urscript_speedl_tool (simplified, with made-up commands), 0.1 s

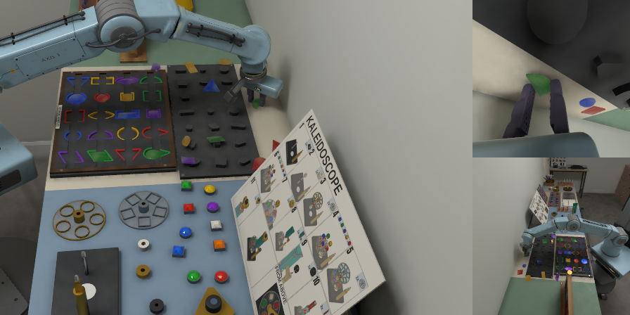R 116 856 1171, 10 97 20, -89 0 45, 23. Base. Camera 1672, 6 68 73, 100 -8 0

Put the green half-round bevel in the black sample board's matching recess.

speedl(in_tool([-0.020, 0.016, -0.076, 0.01, 0.00, 0.09]), a=5)
rq_move(193)
set_base([0.000, 0.000, 0.00])
